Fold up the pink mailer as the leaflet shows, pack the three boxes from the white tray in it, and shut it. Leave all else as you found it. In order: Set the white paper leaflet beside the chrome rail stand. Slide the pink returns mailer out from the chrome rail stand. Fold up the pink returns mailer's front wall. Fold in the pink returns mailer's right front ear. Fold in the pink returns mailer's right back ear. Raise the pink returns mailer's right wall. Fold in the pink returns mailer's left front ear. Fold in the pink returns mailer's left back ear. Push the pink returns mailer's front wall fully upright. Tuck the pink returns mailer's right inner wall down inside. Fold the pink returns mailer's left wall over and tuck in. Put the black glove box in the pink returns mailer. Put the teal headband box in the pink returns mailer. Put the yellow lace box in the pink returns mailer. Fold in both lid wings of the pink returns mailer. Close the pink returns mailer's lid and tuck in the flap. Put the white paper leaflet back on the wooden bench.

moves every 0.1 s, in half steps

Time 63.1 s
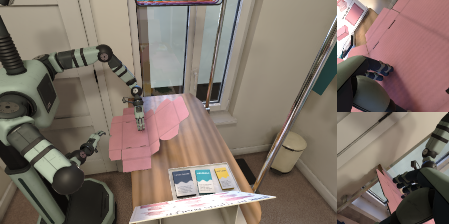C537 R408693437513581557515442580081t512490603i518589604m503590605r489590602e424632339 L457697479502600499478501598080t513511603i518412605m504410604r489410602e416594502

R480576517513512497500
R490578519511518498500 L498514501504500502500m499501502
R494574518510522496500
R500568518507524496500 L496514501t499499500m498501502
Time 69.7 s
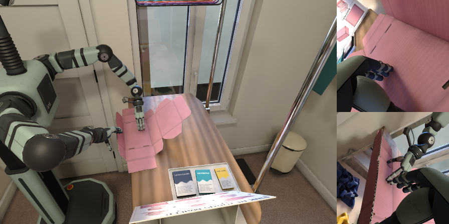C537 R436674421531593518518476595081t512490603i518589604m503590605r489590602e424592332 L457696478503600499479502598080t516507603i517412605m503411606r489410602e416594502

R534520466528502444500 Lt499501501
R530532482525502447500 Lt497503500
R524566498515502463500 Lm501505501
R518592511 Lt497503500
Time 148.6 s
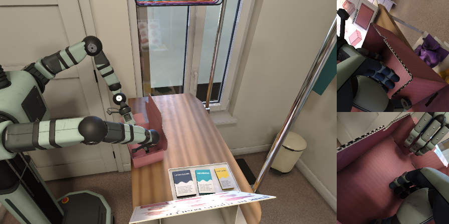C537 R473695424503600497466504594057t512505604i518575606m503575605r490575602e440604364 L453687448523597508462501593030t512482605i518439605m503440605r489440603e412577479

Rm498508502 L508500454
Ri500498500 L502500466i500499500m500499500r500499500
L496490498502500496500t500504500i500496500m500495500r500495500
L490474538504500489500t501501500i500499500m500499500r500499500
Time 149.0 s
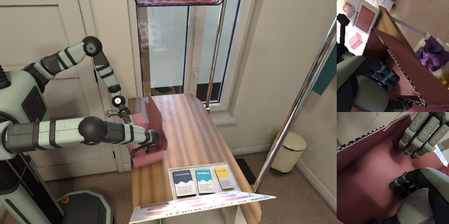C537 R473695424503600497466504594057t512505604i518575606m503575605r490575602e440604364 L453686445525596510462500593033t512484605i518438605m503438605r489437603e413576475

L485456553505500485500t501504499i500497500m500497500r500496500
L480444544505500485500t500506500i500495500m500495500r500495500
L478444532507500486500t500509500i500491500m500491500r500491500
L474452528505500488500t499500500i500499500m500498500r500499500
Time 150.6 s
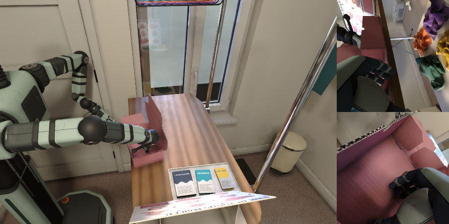C537 R473695424503600497466504594057t512505604i518574605m503574605r490575602e440604364 L416701483563574525446518582071t512502605i518419605m503419605r489419602e374610523

Rm499508502 L496584511499496490500
L498546501
hold
hold
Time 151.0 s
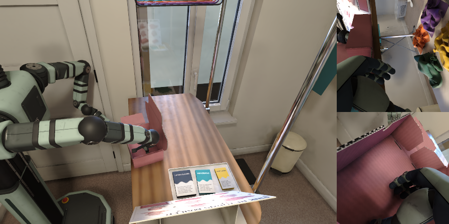C537 R473695424503600497466504594057t512505604i518574605m504574605r490575602e440604364 L416710483565572525446520582071t512502605i518419605m503419605r489419602e374623521

Rm498509502
L511504498
L543510495
L562512492
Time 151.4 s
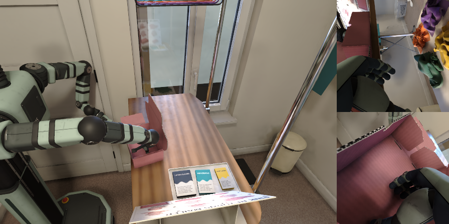C537 R473695424503600497466504594057t512505604i518574605m503574605r490575602e440604364 L422711483565572525446520582071t512502605i518419605m503419605r489419602e376623520

L556508491
L537496494501502502500
L517474498
L508456501503504503500
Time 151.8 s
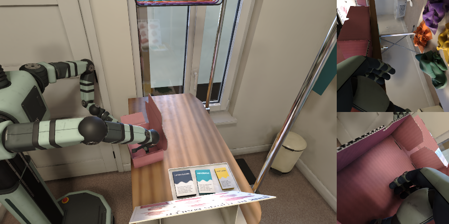C537 R473695424503600497466504594057t512505604i518574605m503574605r490575602e440604364 L428708482565572525447519582071t512502605i518419605m503419605r489419602e381620518

L508452501502504506500
L513452500501504507500
Rm498509502 L516454497501504507500
L519454494499506508500
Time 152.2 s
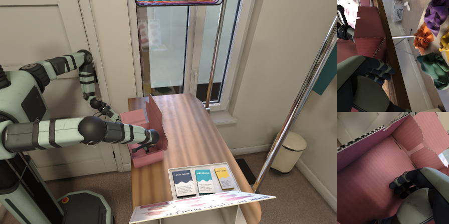C537 R473695424503600497466504594057t512505604i518574605m503574605r490575602e440604364 L431698482562575524449515584070t512502605i518419605m503420606r489419602e380608521

L522452492499508508500m500499500
L525450489499510508500
L527450485499510508500
L528450481501510510500
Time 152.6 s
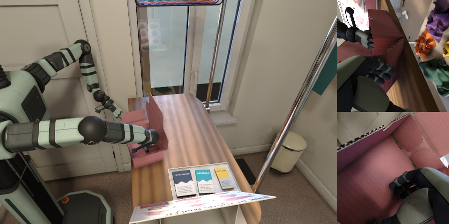C537 R473695424503600497466504594057t512505604i518574605m503574605r490575602e440604364 L435689481559578520453513587070t512502605i518419605m503420606r489419602e382593519

Rm498510502 L533450477499512511500m500498499
L536450471498512510500
L538452467499512508500
L538454462499510508500
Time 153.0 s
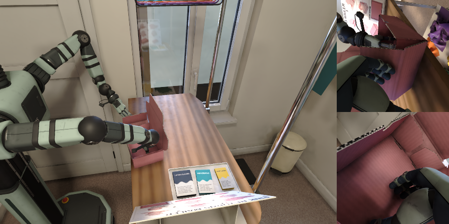C537 R473695424503600497466504594057t512505604i518574605m503574605r490575602e440604364 L444677474555583514461510592070t512502605i518419605m503420605r489419602e386579512

L537460460500510506500
L536466459500510503500
L534476457500510503500m500500501
L536484456498508501500t500498500i500501500m500503501r500502500
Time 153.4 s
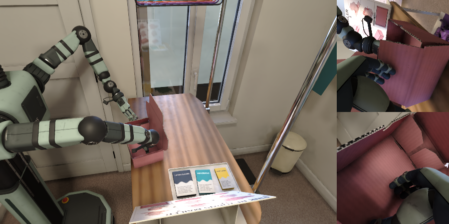C537 R473695424503600497466504594057t512505604i518574605m503574605r490575602e440604364 L452671465553584510467510594070t512502605i518421606m503418605r489419602e391572505

L533494456497508500500t500496500i500502500m500502500
L530502461496506498500t500491501i500504500m500503500r500505500
L522508470496502498500t501485501i500507501m500505500
L517510480t501482500i500509500m500507500
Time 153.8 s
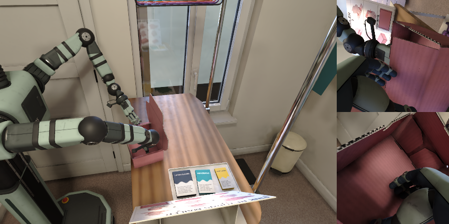C537 R473695424503600497466504594057t512505604i518574605m503575605r490575602e440604364 L457671457554584506470513595053t513491606i518428606m503423605r489423602e397574500

L513514484t501486499i500508500m500506500
L511516488i500505499m500506499r500504500
L508518488t499510499i500495499m500502500
L508518491t499512500i500493500
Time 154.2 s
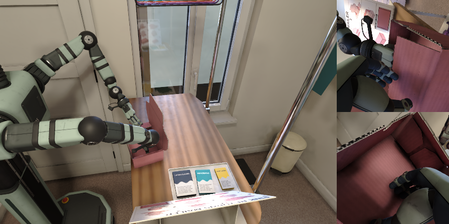C537 R473695424503600497466504594057t512505604i518574605m503575605r490575602e440604364 L459674455554584506470513595042t513486605i517433605m504429605r489427602e400576498

Rm498509502 L508522491i500491500
L506528492501500502500t500503500i501496500m500502500r500503500
L506540495504498502500t500502500i501495500m500499500r500499500
L506544498507496502500t500499500i501499500m499500500r500502500
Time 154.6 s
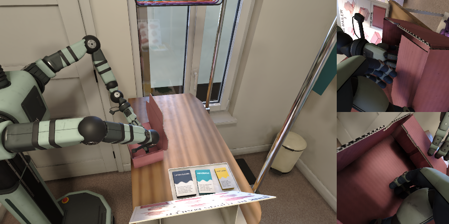C537 R473695424503600497466504594057t512505604i518574605m503575605r490575602e440604364 L460681454554584508469511595056t510496604i518426605m504429605r489428602e404581496

L503542500507496505500t502492500i500504500m500501500r500505500
Rm499509502 L503534500505496503500t502487500i500507500m500503500e510522496
L501524502504496502500t502487500i500507500
L500520503504496502500t502486500i500506500
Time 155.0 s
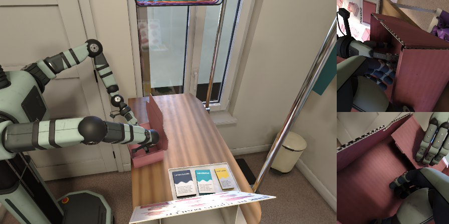C537 R473695424503600497466504594057t512505604i518574605m503574605r490575602e440604364 L460687454552585513466506594050t510492604i518429605m503431605r489433602e406585495

L501520502504496502500t503486499i500507500m500502500r500501500
L501518502504496502500t503486499i500507500m500503500r500502500
L501516502504498502500t503485498i500507499m500503499
L501514502504498502500t504483498i500508499m500504499r500503500
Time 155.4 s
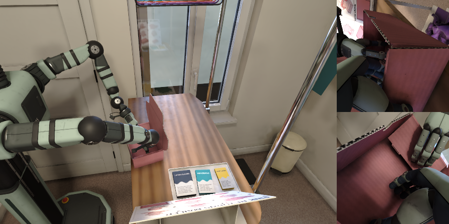C537 R473695424503600497466504594057t512505604i518574605m503574605r490575602e440604364 L460690455551585516464503593042t510489604i518434605m503433605r489435602e407587494

L503514503504498502500t504482497i500508499m500504499r500504500
L501512502504498502500t504481497i499508499m500504500
L501510502504498502500t504482497i499507499m500504500r500503500
L501508502505496503500i499507499m500503500r500503500
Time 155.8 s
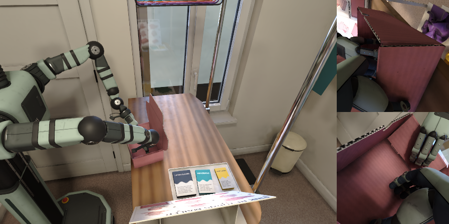C537 R473695424503600497466504594057t512505604i518574605m503574605r490575602e440604364 L460692457549585521462499593030t510482604i517439604m503439604r489439602e408587493

L504506502505496503500
L505504503504496502500t505484497i500507499m500503500r500503500
L507502508503498500500i500507499m500503500r500503500
L509500511504498499500m500503500r500503500
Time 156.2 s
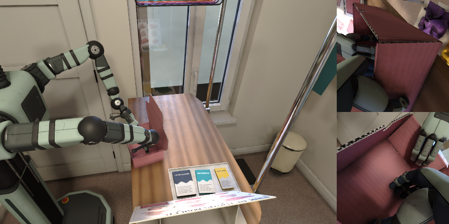C537 R473695424503600497466504594057t512505604i518574605m503575605r490575602e440604364 L460692458548584525460495592022t512477603i517442604m503442604r489442602e409586491

L510498512506498498500t502486497i500507499m500503500r500503500
L510498512505498496500t501488497i500508498
L509498511499500496500t500488497i500510498m500503499r500502500
L507496508495502494500i499511498m500504499r500502500
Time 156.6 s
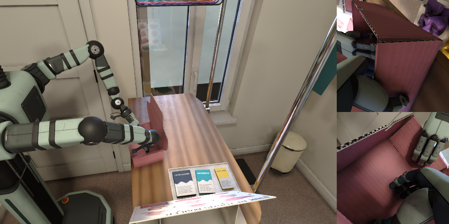C537 R473695424503600497466504594058t512505604i518574605m503576605r490575602e440604364 L461691459549583526460496591020t513475603i518442605m503443604r489445602e409586492

Rm500506502 L504494507495504494500t499488497
Rm500506503 L504494505493506495500
Rm500506503 L503494503493506495500t499488497i499512497m500504499r500502500
Rm500506503 L501492502493504495500
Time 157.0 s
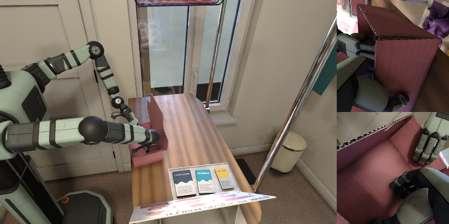C537 R474695424503600497466504594057t512505604i518574605m503575606r490575602e440604364 L461691460553583520463501593018t513475604i517443605m503444604r489447602e407587495

L500490500493504495500t498487496m500505499r500502500
Rm500506502 L500490500495504494500
Lt497490497i500508498m500503500r500502500
L500494500499502498500t496491497m500502499
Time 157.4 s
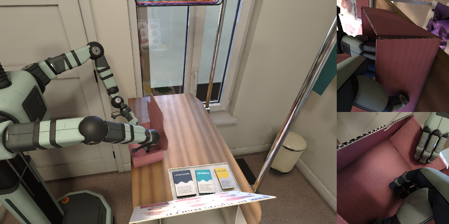C537 R474695424503600497466504594057t512505604i518574605m503575606r490575602e440604364 L461690460555582516466505594017t514475604i517444605m503446605r489448602e406589497

hold
hold
Rm500505502 Lt497490497i500508498r500502499
Lt497490497
L500496497
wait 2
Rm500505501 L500494500
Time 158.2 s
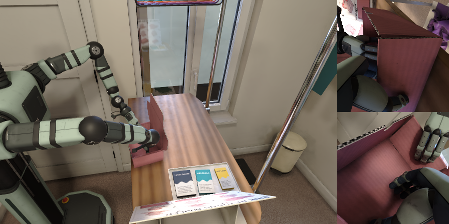C537 R474695424503600497466504594057t512505604i518574605m503575606r490575602e440604364 L461690460555582516466505594017t512475604i518445605m503446604r489449602e406588497

L500494500497502500500t497484495i499511497m501504499
L498496501t498481493i499512496m501505499r501502500
L498496501499502498500t498480493i499512496
L498496501499504498500t499479492i500514495m500505498r501502499
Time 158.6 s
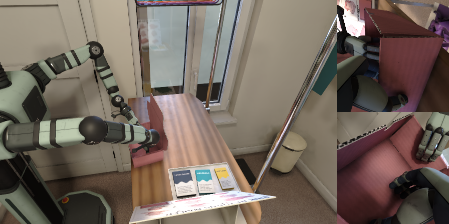C537 R474695424503600497466504594057t512505604i518574605m503575605r490575602e440604364 L461689460556582514467506594015t511474604i517445605m504447604r490449602e405588498

Ri500500501m500504502 L498494501t498481493i500513496m500505498r500503499
L498494501497502500500t498480492i500514495
L498494501499502498500t499477491i499516495m500506498
L497494503499502498500t499474488i499517493m500507497r500503499
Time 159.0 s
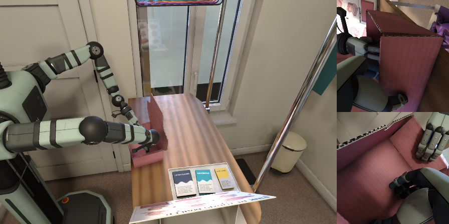C537 R474695424503600497466504594057t512505604i518574606m503575605r490575602e440604364 L461689460556582511469508595015t512474604i518445605m504447604r490450602e405589498

L497492503499502498500t500473488i499518493r500504499
Rm500503502 L498492501499502498500t500473487i498520492m500509496
Lt499473488
Rm500502502
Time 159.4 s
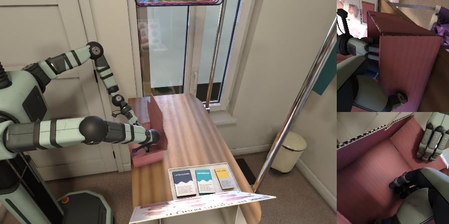C537 R474695424503600497466504594058t512505604i518574606m503576605r490575602e440604364 L461689460557582510470509595014t512473604i516446605m504447604r489450602e405589499

Lr501505498
Rm500502502
L498492501497502500500
Rm500501502 L498492501496504498500
Ri500500499 L498492501495504497500
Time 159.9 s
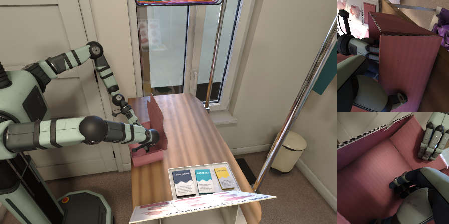C537 R474694424503600497466504594058t512505604i518574606m503575605r490575602e440604364 L461689460557582508472511595013t511473604i515446605m504448604r490450602e404590500

L498492501495502497500
L497492503495502497500
Rm500501502 L497492503495504497500
L498492501495504497500
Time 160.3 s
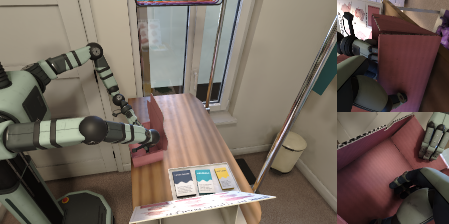C537 R474694425503600497466504594057t512505604i518574605m503575605r490575602e440604364 L461689461559581504474514595012t511472604i515447605m504448604r490450602e403591501

L498490501496504498500
L498490501496504498500
Ri500500501 L497490500495504497500t498474488i502517493m500509497
hold
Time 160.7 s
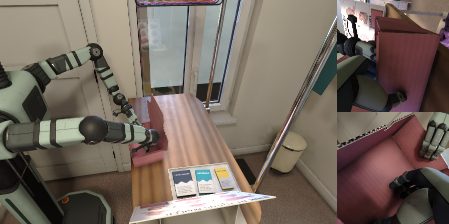C537 R474694425503600497466503594057t512505604i518574605m503575605r490575602e440604364 L461688461560580499477518596008t512470604i516450604m504450604r490450602e403592502

hold
Lt497475488i498514495m500508497r500506498
Lt498475488i498511496
Ri500501500m500501502 Lt497477490i498510496
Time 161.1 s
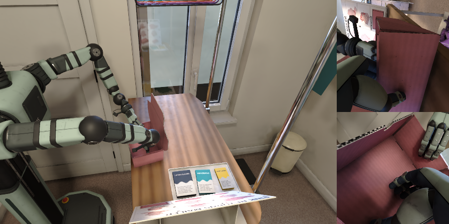C537 R474694425503600497466504594057t512505604i518574605m503575605r490575602e440604364 L461688461560580499477519596004t511469603i518453604m503452604r489451602e402593503

L500496497503498500500t497481492i500509496m501506497
L500500497504496502500t496484493i499507497m501505497r501505498
L500502497507494502500t496485494i500506498m501504498
L500504497507494502500t497486494i499504498
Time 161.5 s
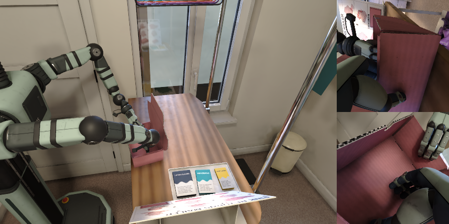C537 R474695425503600497466504594057t512505604i517574605m503575605r490575602e440604364 L461689461559581502475516595005t510470604i518453604m504452604r489451602e403592502

L499504496508494503500t497487495m500503498r501504499
Rm501501502 L497508497508496503500t498488496i500503499m500503499
L499512498r500503499
Ri501501500 L497514500m500502499
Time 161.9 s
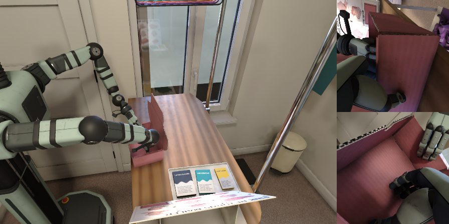C537 R473695424503600497466504594057t512505604i517574605m503575605r490575602e440604364 L461689461558581507472512595005t509470604i518453604m504452604r490452602e404591500

Rm501500502 L497518500501498502500t499488496i500502499r500503499
L498520501503498503500t500489496
L498522501
L498524501t502490497r501504498
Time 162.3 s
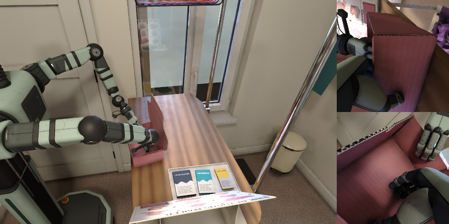C537 R473695425504600497466504594057t512505604i518574605m503575605r490575602e440604365 L461691461559581508471511595005t507470603i518452604m503452604r489451602e405592500

Rm502500502 L497526500t503490497
L497524500t505490497
L496524501r500503499
L494526500t507489498r500502499
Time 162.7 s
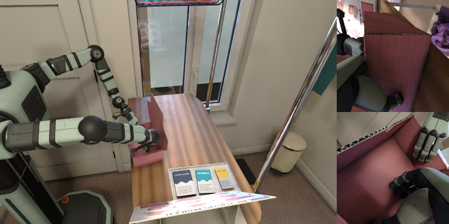C537 R474695425503600497466504594057t512505604i518574605m503575605r490575602e440604365 L461692461559580508471511595005t506470603i518453604m503452604r490452602e405594499

L494528500
L492530499t508489497i499502500
Ri499500500 L490532501t507487496i499503499m500501500r500500501
L490536501504500505500
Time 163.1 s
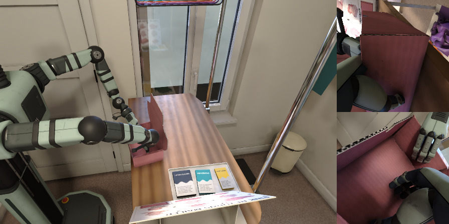C537 R474695424504600497466504594057t512505604i518575605m503575605r490575602e440605365 L461694461558581508470512595006t507471604i518453604m503453603r489452602e406595499

L490538501
L490542501r500502499
Rm502499502 L489546502
L487548503
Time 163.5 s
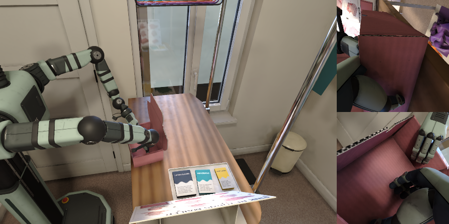C537 R473695424504600497467504594057t512505604i517575605m503575605r490575602e440605365 L461694460557582509469512594006t506472604i517454603m503453604r489452602e406595499

R504502499500500500500 L504502499500500500500
hold
hold
Rm500502500 Lt504487496
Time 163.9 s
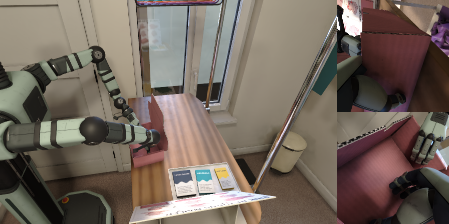C537 R475694425504600498467503594056t512505604i517574605m505572606r490575602e440604364 L462694460557582508469512594006t509471604i517454604m503452604r489452602e406594499

Lt503487496
Rm499502500
Rm499503500
B506499504
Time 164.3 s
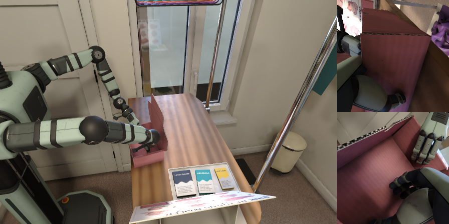C537 R474695425504600497467504594056t512505604i517574605m504573606r490575602e440604364 L462694460557582509469512594006t509471604i517454604m503452604r489452602e406594499

Rm499503500 Lt502488496 B516498511
Rm499503500 Lt501490497 B527497518
Rm499500499 Lt501492498i500501500m500501500 B535496524
Li500502500 B541496528
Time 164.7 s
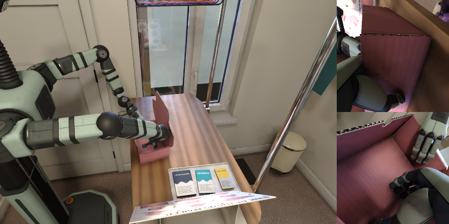C537 R483695432504600497462504592058t512505604i517574605m504575605r490575602e452605370 L469694466557582511465512593006t508470604i517453604m503451604r489451602e411595502

Rm500499500 Lt501491497m500502499 B544495530
Lt501490497i500504499 B544495530
R496502498 Lt501489496i500504498 B540496528
Lm500503499 B533497523
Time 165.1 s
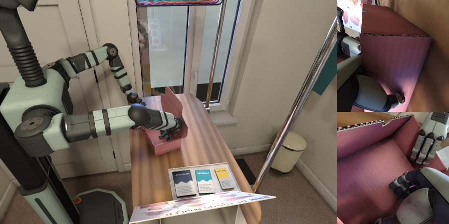C537 R500695447504600498453504588057t512505604i518574605m504574605r490575602e472604382 L482694481555582516456512589005t508470604i518453604m503451604r489450602e420594510

B525497517
Ri500501500m499500500 Lt501490497 B514498510
hold
hold
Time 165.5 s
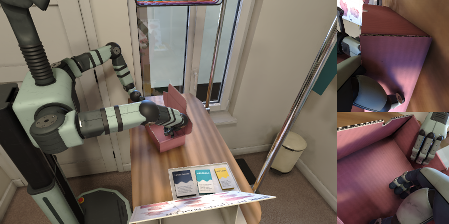C537 R504695452504600498451504587057t512505604i518574605m503574605r490575602e480603387 L485694485555582518454512588005t508470604i518453604m503451604r489450602e423594514

hold
hold
hold
R499484498500500500500 L500498500500500500500
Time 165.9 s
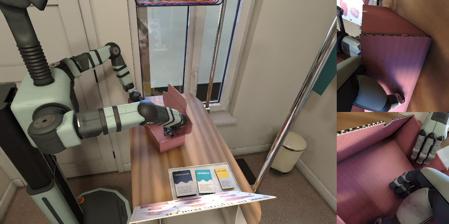C537 R503695452504600498451504587057t512505604i518575605m503574605r490575602e480604387 L485694485555582518454512588005t508470604i518453604m503452604r489450602e423595513

R497464497500502500500 Lt502482493i499508497m501505497r501505498
R489434491497508500500 Lt502477491i499511496m501507497r501506498
R476414484496516501500 Lt502481493i499508497m500506498r501505498
R465404475496520501500 Lt502480492i500509497
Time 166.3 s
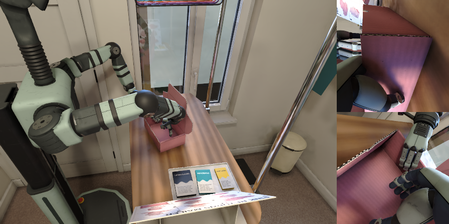C537 R501683450504600496457505590057t512505604i518575605m503574605r490575602e480591382 L485694485555582518454512588004t507470604i517454604m504452604r489451602e423594513

R460412466496522501500t500498500i500501500m501502500r500502500 L499498496t502481493i500508497
R465434451498534501500t500495500i500504500m501505500r500505500 L507498496500502500500m501505497
R471458435503546500500t500491500i500508500m500509500r500508500 L519500494500506500500
R479470415506550500500t500490500i500509500m500509500r500508500e492462399 L535500491502506499500
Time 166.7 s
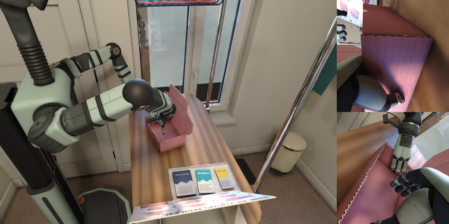C537 R493667438502600495485505599070t512498605i518581606m503580605r490581602e477574368 L488694484555582516456512589004t507470604i518454604m504452604r490451602e424595513

R488476397506550500500r500507500e487472387 L546498489502506499500
R496480388504550502500m500503500r500504500e479480386 L556498489500506500500t502478490i499510495m500506497
R500484387503550500500e471486390 L559500489500506500500t502480492i499509496
R508488396503550500500 L557498490500506500500t502477490i499510495
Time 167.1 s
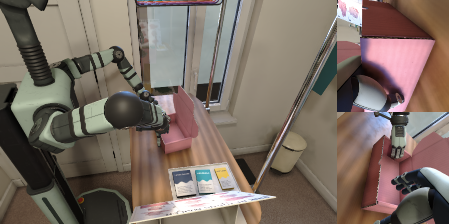C537 R493663415500600498523501597079t512493604i518585605m503585605r489586602e473568343 L500694482556582514460512591004t507470604i517454604m504452604r490450602e429597508

R517492409503550500500t500499500i500502500m500502500r500502500 L553498491500506500500t504474488i499511495m500507497r501506498
R523500422503552500500t501496499i500504499m500505500r500504500 L547498494500506497500t504473487i499512494
R528506434500554500500r500504500 L542498493500506497500
R530514440499554498500 L539498493500506500500m500508496
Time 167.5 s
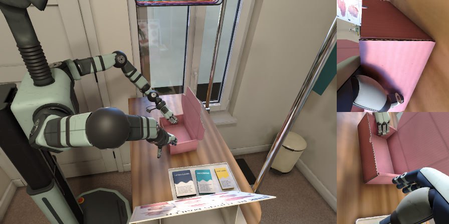C537 R499664398500600501559500581081t513490603i518588604m503589605r489590602e467569328 L511694480557582511465512593003t506469604i515455603m504452604r490450602e433602503

R533518443499554498500t500499500 L537498494500504500500
R532526446500554500500 L536500496500504500500
R535532449498554501500 L536500496500504500500
R539538453497552500500 L534498494499504498500
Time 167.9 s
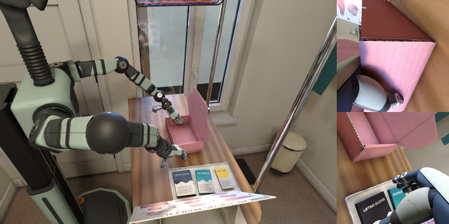C537 R507670387499600500586500551081t513489603i518589604m503590605r489590602e467571326 L520694479557582509468512594003t506469604i514455603m503452604r490450602e436608499

R544544459499554498500e529524528 L533498495500504497500
R549550465499554498500 L533498495502506499500
R549550471499550498500 L530498495500506500500
R531530484499532498500 L517498496
